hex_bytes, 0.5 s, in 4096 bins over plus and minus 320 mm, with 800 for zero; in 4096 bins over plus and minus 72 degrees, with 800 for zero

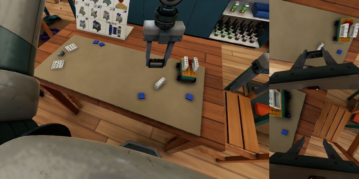R 458 401 258, 0 100 0, 99 0 -16, 82. L 92 359 374, -1 100 -1, 100 1 -2, 63. Base. Camera 515, 0 84 55, 100 0 0

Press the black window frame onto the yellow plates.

8008008008008008005BE85CB4A8047FC7FE8AA963800800800
